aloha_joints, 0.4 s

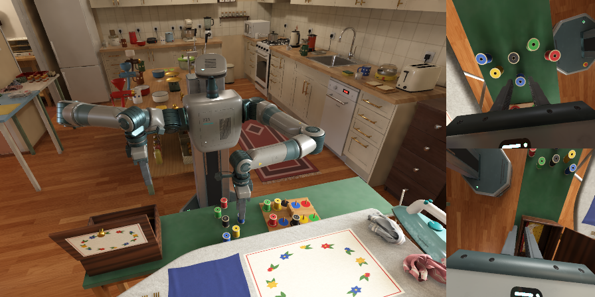R joints 143 63 -121 119 -63 94 -40, 455 -368 1036, 0 1 -100, 100 1 0, 20. L joints 93 13 -89 97 93 -92 -13, 564 -26 860, 0 1 -100, -99 13 0, 43. Torso joints 574. Base. Camera 1237 -273 1633, -81 22 -54, 28 96 -3
[1.619, 0.232, -1.551, 1.701, 1.618, -1.598, -0.230, 0.33, 2.487, 1.104, -2.105, 2.081, -1.094, 1.646, -0.695, 0.15, 0.574, 0.000, 0.000, 0.000]

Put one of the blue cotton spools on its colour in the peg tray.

[1.577, 0.233, -1.575, 1.704, 1.572, -1.569, -0.228, 0.33, 2.487, 1.105, -2.105, 2.081, -1.094, 1.646, -0.695, 0.15, 0.575, 0.000, 0.000, 0.000]
